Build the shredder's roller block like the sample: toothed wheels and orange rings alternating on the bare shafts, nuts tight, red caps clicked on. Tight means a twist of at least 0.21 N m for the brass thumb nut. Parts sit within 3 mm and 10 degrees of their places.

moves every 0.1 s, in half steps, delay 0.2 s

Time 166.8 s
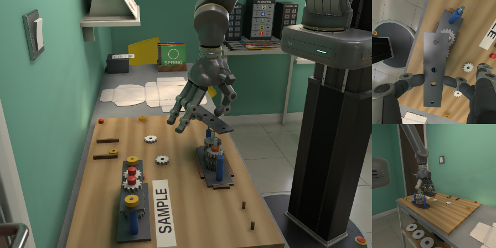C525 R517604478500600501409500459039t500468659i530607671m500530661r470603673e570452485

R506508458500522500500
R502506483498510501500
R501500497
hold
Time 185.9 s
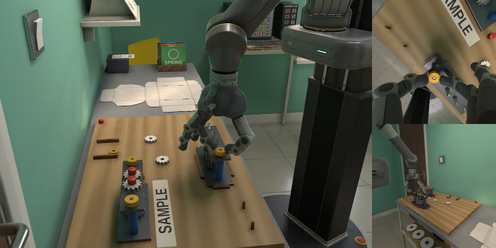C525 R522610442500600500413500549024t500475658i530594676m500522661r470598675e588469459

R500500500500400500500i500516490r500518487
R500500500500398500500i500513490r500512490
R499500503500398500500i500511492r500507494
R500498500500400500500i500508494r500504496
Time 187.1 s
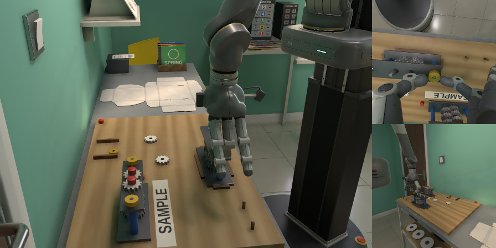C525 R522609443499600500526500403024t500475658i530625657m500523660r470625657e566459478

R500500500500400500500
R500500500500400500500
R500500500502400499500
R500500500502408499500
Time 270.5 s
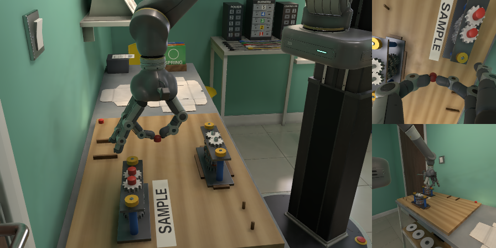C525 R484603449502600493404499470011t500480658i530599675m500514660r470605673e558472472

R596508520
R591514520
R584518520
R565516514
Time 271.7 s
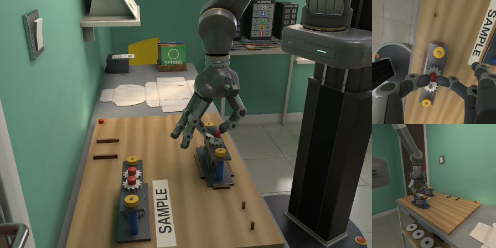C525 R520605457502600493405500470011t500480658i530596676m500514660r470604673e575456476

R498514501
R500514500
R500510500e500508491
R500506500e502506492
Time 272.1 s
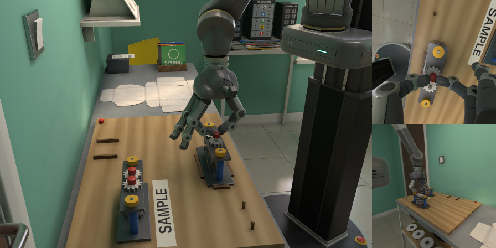C525 R520606457502600494405500470011t500480658i530596676m500514660r470604673e574457476

Re501502497
hold
hold
Rt500510494i500501499m500485492r500505497
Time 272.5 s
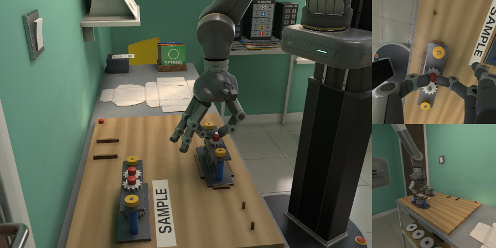C525 R520608457502600493405500470011t500480658i530596676m500514660r470604673e574458474

R500502500t500513492m500481489r500504497
R500506500i500499500
R500510500t500514492m500480489
R500516500r500503498
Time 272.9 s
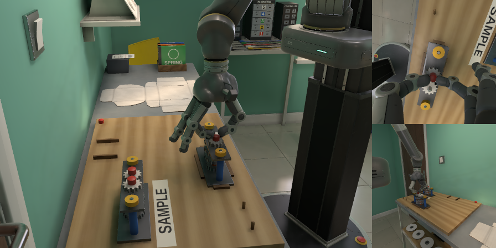C525 R520608457502600493405500470011t500480658i530596675m500514660r470606672e574458474

R500522500
R500526500
R500528500
R500528500
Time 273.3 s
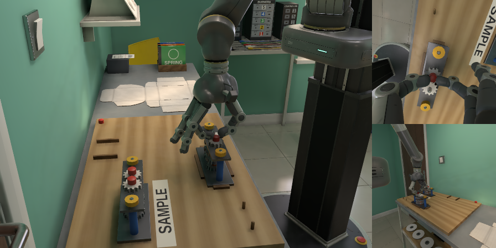C525 R520609457502600493404500470011t500480657i530595676m500514659r470604673e573458474

R500526500
R500518500
R500508500
R500498500
R500492500
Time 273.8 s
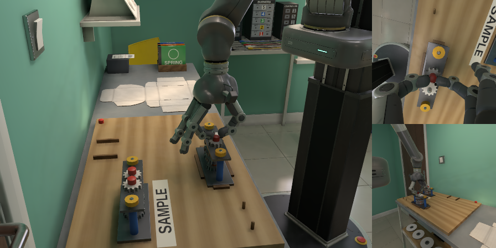C525 R520609457502600493404500470011t500479656i530595676m500514659r470604673e573459474

R500492500t500514493m500480488
hold
hold
Rt500507496m500489494r500502499
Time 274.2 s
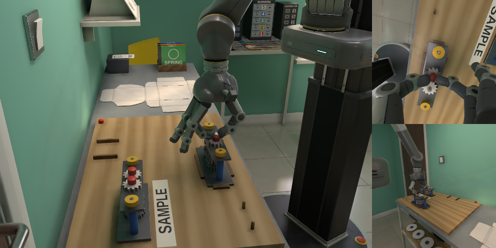C525 R520608457502600494405500470010t500480659i530595676m500514661r470604673e573458475

R500496500t500500499m500499500r500501500
R500498500t500498500m500501500
R500496500t500497500m500503500r500499500
R500484500t500496500m500505500
R499470503500498500500t500494500i500508496m500507500r500507496
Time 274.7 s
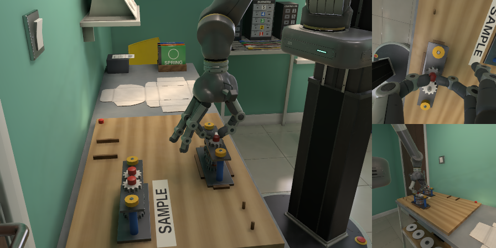C525 R520608457502600493405500470010t500480659i530595676m500513661r470605673e573458475

R484460516501492502500t500498499i500519490r500517489
R463464532501486502500t500501499i500520488m500503499r500515490
R441480546500476504500i500518488r500516488
R427494559500468504500t500502499i500512491
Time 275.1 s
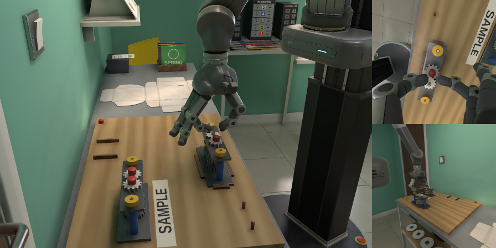C525 R518602458501600494405499468022t500475659i530603672m500520661r470606672e575455477

R421506564502466503500i500508493r500509493
R419514565503468505500i500504496r500505495
R421518564501468506500r500504496e443522525
R421520564501468506500i500502498r500505496
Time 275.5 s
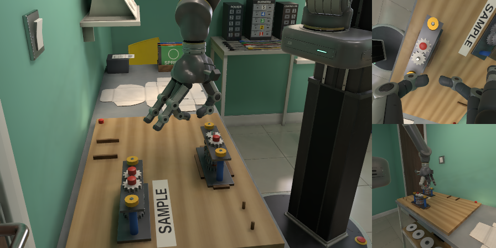C525 R503600470500600494415497448020t500477658i530622659m500521660r470621661e565455484

R421524564502468508500r500505496
R421526564502468508500
R425524562503468505500
R424524560503468505500
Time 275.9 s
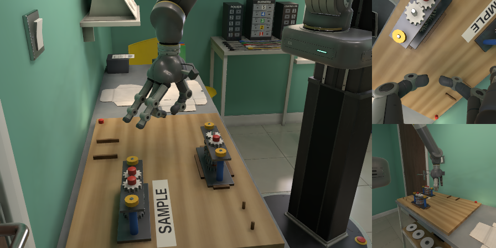C525 R485604485497600495431494428020t500477658i530624657m500521660r470624658e552460491

R424528560502468508500
R423528563502468508500
R423528563503468505500
R423528563503468505500e453548542
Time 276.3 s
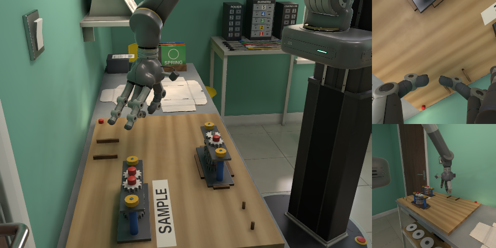C525 R468610498494600496452494413020t500477658i530624657m500521660r470623658e539468500

R424528560504468507500
R424528560504468507500
R423528563504468507500
R423528563504468507500
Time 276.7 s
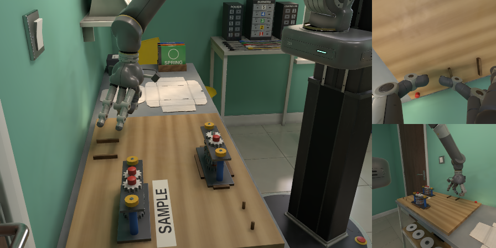C525 R451617512491600497475495403020t500477658i530624657m500521660r470623658e528479510

R425526560504470507500
R431522557506472506500
R445514544505476504500
R462508530502484503500
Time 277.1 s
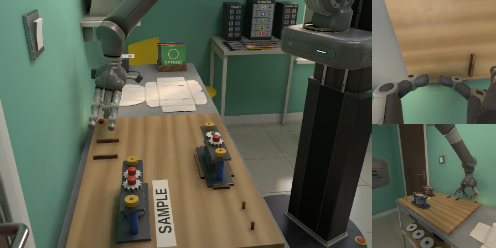C525 R434623526488599498500498400020t500477658i530624657m500521660r470623658e519492522

R483502514
hold
R501500497501500502500
hold
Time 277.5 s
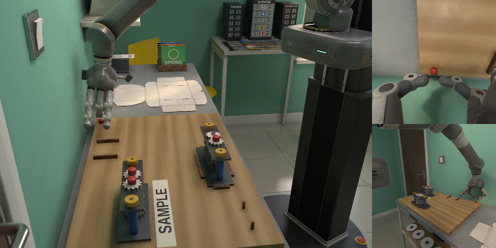C525 R425625533487599498513500401020t500477658i530624657m500521660r470623658e516501528

R500502500
R500512500
R500526500
R500530500
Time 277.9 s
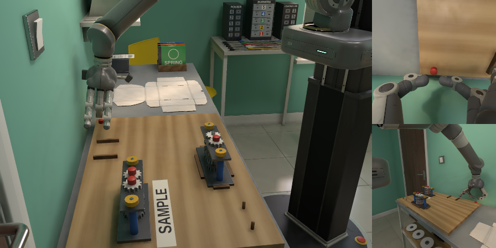C525 R425625533486599499513500401020t500477658i530624657m500521660r470623658e516501527

R500526500
R502514499
hold
hold
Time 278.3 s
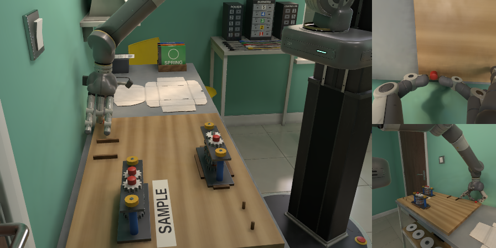C525 R425631533486599499513500401020t500477658i530624657m500521660r470623658e515505528

hold
Rt500504500m500496500
Rt500505500m500495500
Rm500495500
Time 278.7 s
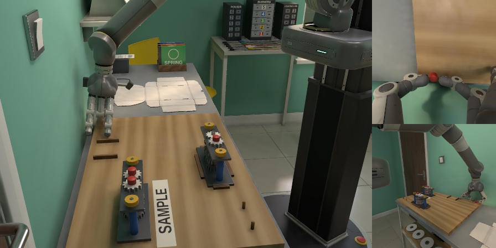C525 R425632533486599499513500401020t500477658i530624657m500521660r470623658e515505528

Rt500504500m500495500
Rt500499500m500498500
Rt500500499i500499502m500496498r500500499
Rt500503497i500496503m500493496r500497502
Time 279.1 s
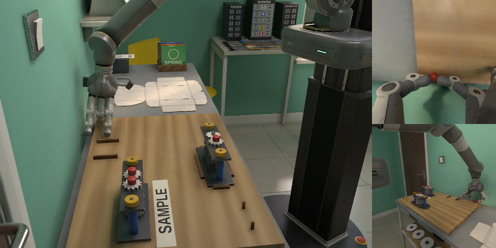C525 R425631533486599499513500401012t500481658i530624657m500516661r470623658e515505528

Rt500505496i500493506m500492495r500493506
Ri500492506r500493505
R500498500t500507497i500492506m500491496r500494504
R500492500i500492506r500495504
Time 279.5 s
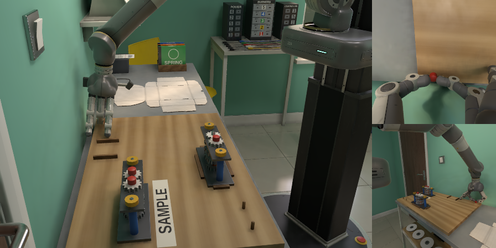C525 R425632533486599499513500401011t500480658i530620661m500515660r470616665e515505528

R500478500i500492505r500492505
R504462495i500492505m500490495r500492505
R524448482500506500500i500492505r500495503e519442476
R548442467499514498500i500492505r500495503e529422461
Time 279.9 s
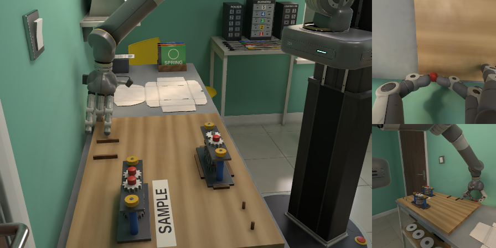C525 R425628533486599499513500401011t500481658i530610668m500515660r470607670e515503528

R567448452499518498500i500492504r500496502
R577458446501520497500i500492504
R581468444501522497500i500493504r500498501
R582474441501522497500r500497501
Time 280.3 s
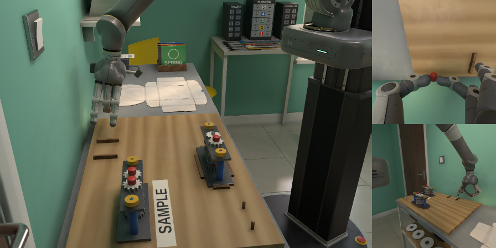C525 R437617525486599499502500400011t500481658i530600673m500515660r470601674e521487521

R585478439501522497500
R585482439501522497500
R585484439501522497500r500497501
R583486440501522497500e556464439
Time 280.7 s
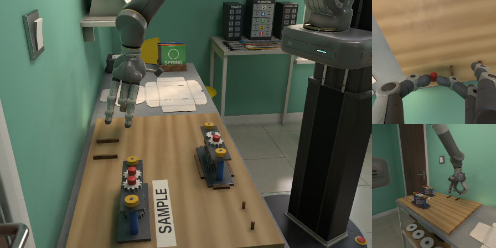C525 R455611512487599502485500401011t500481658i530595676m500515660r470598675e532473509

R585488439500522500500e560468439
R585488439500522500500
R585490439501522497500
R583492440501522497500
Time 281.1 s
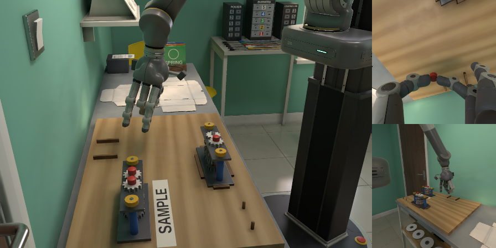C525 R474608498487599504468499405011t500481658i530595677m500515660r470595676e544464497

R585492439502522499500
R585492439502524499500
R585494439500524500500
R585496439500522500500
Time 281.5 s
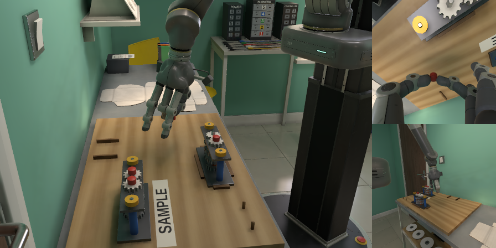C525 R493606485488599506452500412011t500481658i530595677m500515660r470595676e558459486

R583496443502520499500e575496454
R579496445502520499500e574500457
R560498455500516500500e556500469
R539500472500510500500e536500482
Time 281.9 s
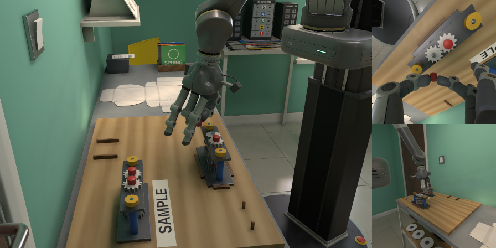C525 R512605472489599509438500422011t500481658i530595677m500515660r470595676e574456476

R518500488
R507500496501502497500
R500500500
hold
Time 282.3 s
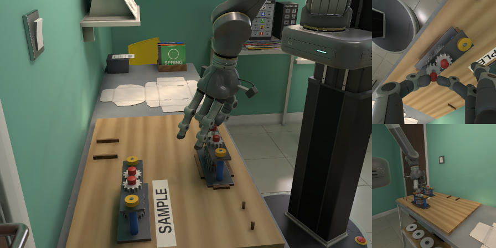C525 R519605466489599510432500426011t500481658i530595677m500515660r470595676e584456471

hold
hold
R502506499
R502512499
R502514499
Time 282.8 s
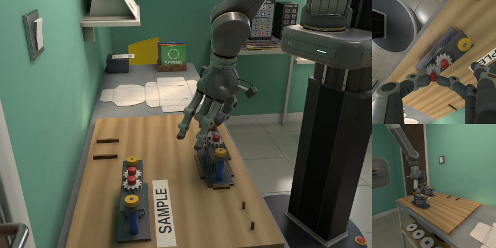C525 R519605466490599510432501427011t500481658i530595677m500515660r470595676e583457471

R500512500
hold
R500502500498500501500
hold
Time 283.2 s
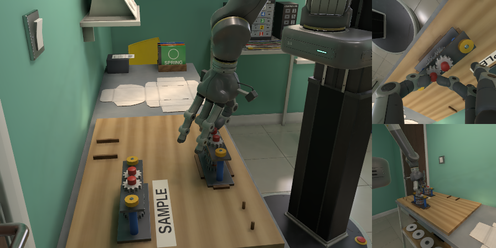C525 R519607466490599510432501427011t500481658i530595677m500515660r470595676e582458470

hold
Rt500508496i500501499m500488494
Rt500511493i500502499m500482490r500501499
R500504500t500512493i500501499m500481489
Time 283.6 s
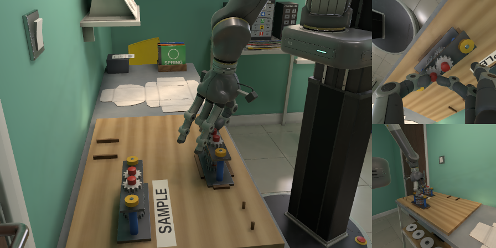C525 R519608466490599509432500427011t500481658i530595677m500515660r470595676e582458470

R500510500t500514492m500480488r500500501
R500516500i500499500r500499501
R500522500m500480489
R502524499t500513493
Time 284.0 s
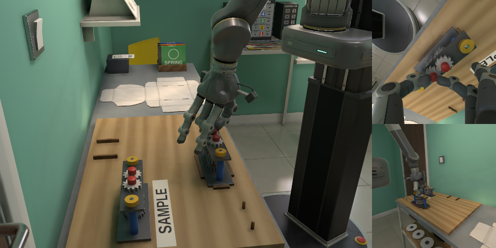C525 R519608466490599509432500427011t500481658i530595676m500515660r470596675e581458470

R501528497
R502528499
R502526499
R502516499502500499500
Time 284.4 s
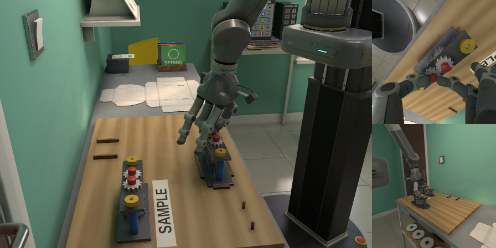C525 R519609466489599509432499427012t500480656i530595676m500516658r470595676e581459470

R502506499
R502498499
R502492499
R502492499
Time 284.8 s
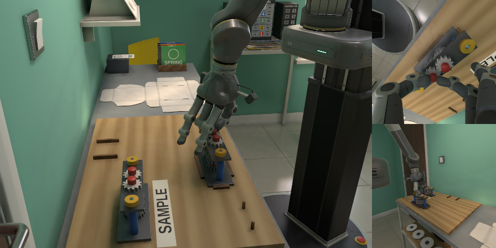C525 R519608466490599509432500427011t500481657i530595676m500515659r470595676e581459470

Rm500479487
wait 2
Rt500507496m500489494
R502496499t500501500m500499500
R502498499t500498500m500502500
R502496499t500497500m500503500
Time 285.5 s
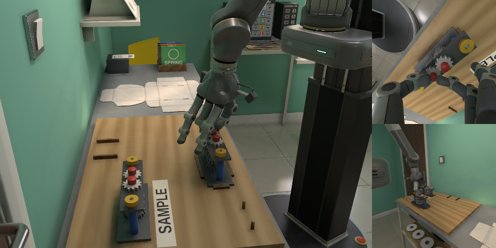C525 R519608466490599510432500427010t500481659i530595676m500515661r470595676e582458470

R500488500t500495500m500505500
R501474502t500491500i500513493m500510500r500514493
R505452502499500498500t500493499i500520489m500509499r500519489
R508434502495500496500m500506499r500519489
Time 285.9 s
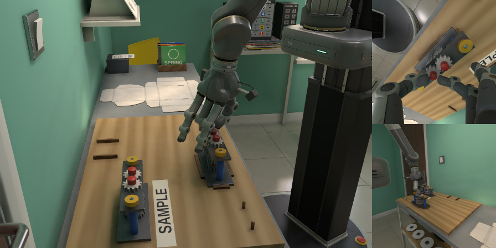C525 R519606466490599510432500426017t500478659i530595676m500518661r470595676e582457471

R518430504491500489500i500514490r500515489
R524434507490500485500i500512491r500512491e513454561
R522450506491500489500r500505495e511466549
R515468503493500492500i500506495r500505496e506478531
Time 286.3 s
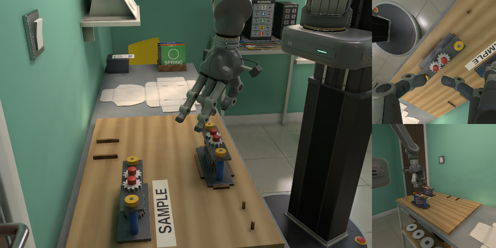C525 R523592467495600505432500426030t500472658i530616664m500526660r470618663e587448480

R507486501t500501500r500505496
hold
R500500500499500498500r500504496
hold
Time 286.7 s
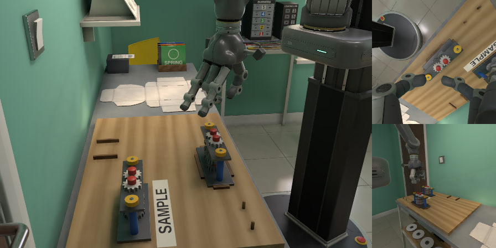C525 R526586467499600500432500426031t500472658i530624657m500526660r470622660e589443488

hold
hold
hold
hold
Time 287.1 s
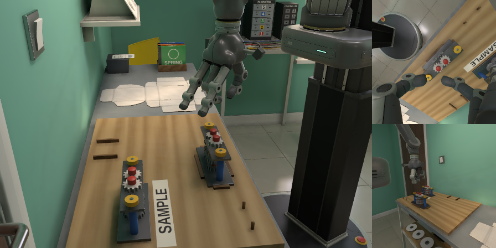C525 R526586467500600500432500426030t500472658i530624657m500526660r470624657e588443488

hold
hold
hold
hold
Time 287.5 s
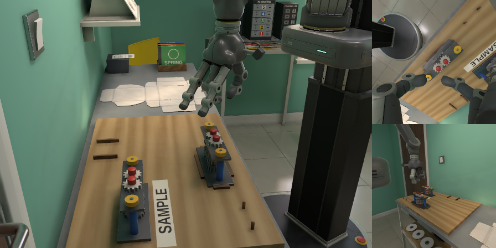C525 R526586467500600500432500426030t500472658i530624657m500526660r470625657e588443488

hold
hold
